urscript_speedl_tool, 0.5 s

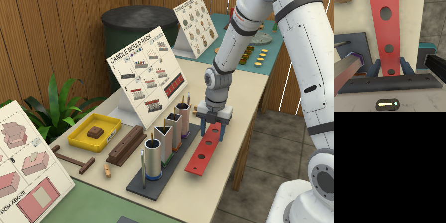R 161 637 821, 1 100 0, 91 -1 -41, 56. Base. Camera 686, 0 55 84, 100 -1 0

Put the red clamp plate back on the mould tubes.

speedl(in_tool([-0.001, 0.000, -0.026, 0.00, 0.00, 0.00]), a=5)
rq_move(149)
set_base([0.000, 0.000, 0.000])
